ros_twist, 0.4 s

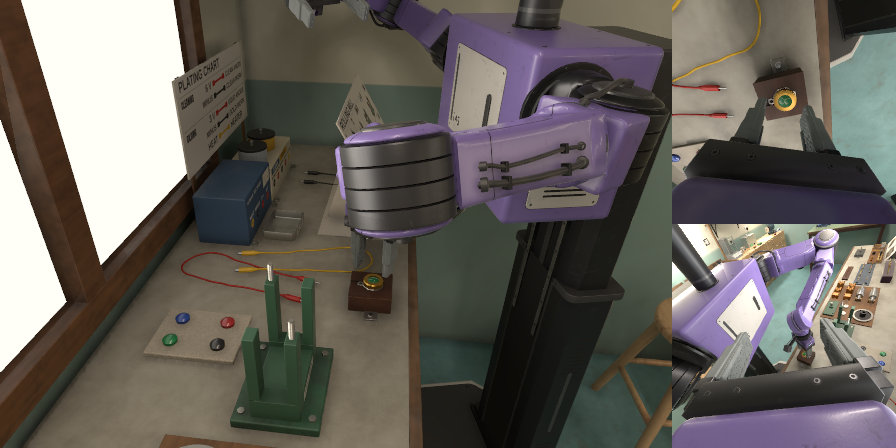R 333 -152 1268, -36 87 -35, 93 36 -6, 94. L 287 48 886, 0 0 -100, -79 61 0, 48. Base. Camera 431 726 1377, -10 -85 -51, -99 11 1

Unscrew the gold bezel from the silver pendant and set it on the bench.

right_twist: {linear: {x: 0.000, y: 0.000, z: 0.000}, angular: {x: 0.00, y: 0.00, z: 0.00}}
right_gripper: {position: 0.094}
left_twist: {linear: {x: 0.000, y: -0.001, z: -0.022}, angular: {x: 0.00, y: 0.00, z: -1.05}}
left_gripper: {position: 0.048}
cmd_vel: {linear: {x: 0.000, y: 0.000}, angular: {z: 0.000}}
